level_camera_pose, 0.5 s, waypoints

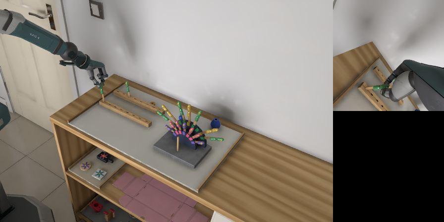R -297 946 1402, 21 96 -16, 60 0 80, 2, tips 15 33 124, 16 56 126, 6 43 72. Base. Camera 1075, 0 62 79, 100 0 0
R426736601521596484560500580002t500500500i500500500m500500500 B500500500

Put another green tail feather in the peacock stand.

R433725594526595482560499580000t500502500i500499500m500500501
